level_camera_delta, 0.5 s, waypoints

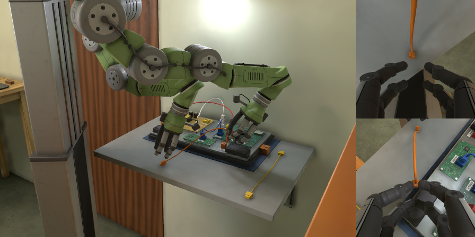R 193 518 1080, -54 84 -7, -12 1 99, 4, tips 18 -9 144, 18 11 145, -18 3 145, -18 -5 145. L -58 552 1054, -38 93 -3, 10 0 -100, 27, tips 18 22 146, 18 -22 147, -18 -21 146, -18 21 146. Base. Camera 618, 0 38 93, 100 0 0

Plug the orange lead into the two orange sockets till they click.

R499500500500500500496t501537472i500447449m500450444r500550447 L492536509501507486501i500500500m500500500r500500500 B500500500
